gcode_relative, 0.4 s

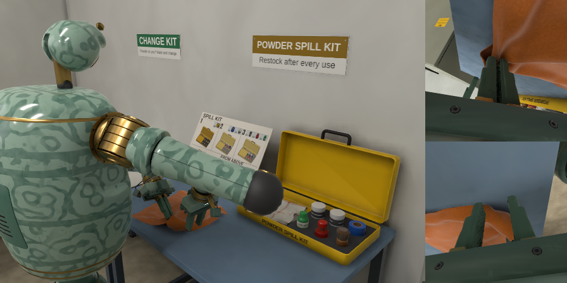R 299 -203 65, 5 33 -94, -99 14 0, 30. L 306 -82 50, -18 -71 -68, 97 -4 -22, 2. Base. Camera -406 -864 653, 73 60 -31, 63 -78 -2

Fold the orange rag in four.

T2 G91 G1 X-3.1 Y-3.7 Z-15.1 A16.5 B-7.1 C-3.9 S4.2
